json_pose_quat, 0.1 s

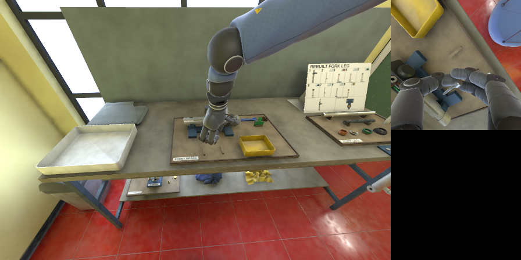R 579 -65 83, 20 -3 -98, -78 60 -18, 0, tips 0 -10 157, 15 0 156, -15 17 160. Base. Camera 140 0 484, 77 3 -64, 4 -100 0
{"arm": {"position": [0.579, -0.065, 0.083], "rotation": [0.084, -0.442, 0.891, -0.059], "gripper": 0.000, "thumb": [0.000, -0.010, 0.157], "index": [0.015, 0.000, 0.156], "middle": [-0.015, 0.017, 0.160]}, "base": [0.000, 0.000, 0.000]}

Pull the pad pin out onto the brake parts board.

{"arm": {"position": [0.572, -0.016, 0.069], "rotation": [0.062, -0.485, 0.872, -0.034], "thumb": [0.000, 0.008, 0.146], "index": [0.015, -0.009, 0.150], "middle": [-0.015, -0.007, 0.146]}}
